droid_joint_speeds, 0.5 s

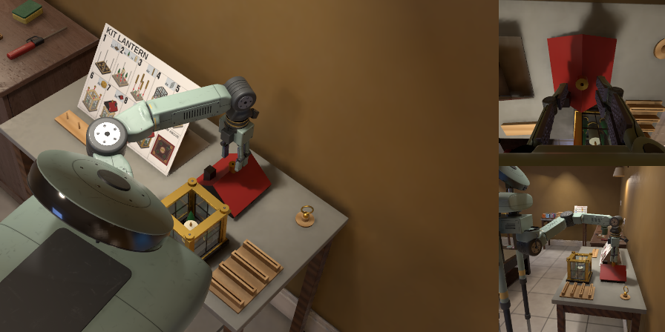R joints -59 110 90 91 69 90 -25, 751 110 145, 0 0 -100, -13 -99 0, 48. Torso joints 618. Base. Camera -302 -489 1504, 58 30 -75, 54 -84 8

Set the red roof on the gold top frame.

[0.00, -0.04, 0.05, 0.03, 0.04, -0.05, -0.01, 0.70, 0.000, 0.000, 0.000, 0.000]
